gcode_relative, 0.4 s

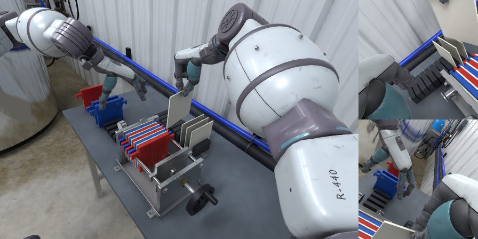R 719 -56 317, 1 14 -99, 5 99 14, 0, tips 21 48 153, 25 66 155, 9 56 79. L 607 129 218, 2 0 -100, -99 13 -2, 119, tips 21 20 149, 29 -131 153, 6 -136 151. Base. Camera 323 -443 605, 57 57 -59, 74 -66 9

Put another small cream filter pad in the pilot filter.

T1 G91 G1 X-60.2 Y-30.7 Z-0.6 A1.3 B-0.5 C4.8 S0.0
T2 G91 G1 X0.8 Y88.0 Z-10.7 A-0.2 B0.0 C-0.1 S119.0
